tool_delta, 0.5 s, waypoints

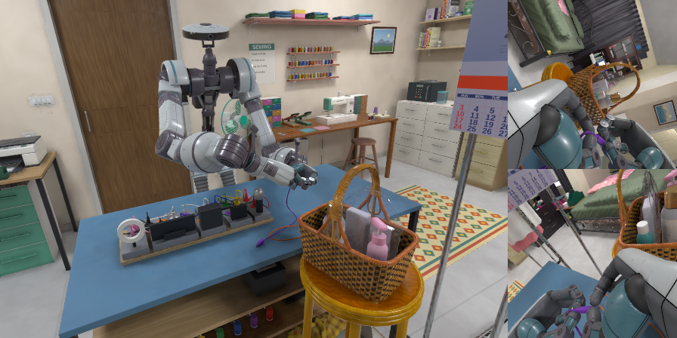R 110 387 905, 39 60 70, 76 22 -61, 0, tips 25 44 134, 27 69 136, 9 55 82. L 122 394 929, -61 -11 -78, -75 -23 62, 0, tips 24 -50 133, 28 -70 136, 9 -54 88. Base. Camera 576, -2 35 94, 100 4 0

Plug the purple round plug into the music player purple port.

R500500502t501504498i501497498m500500500 Lt501496498i501505498m500500492 B500500500
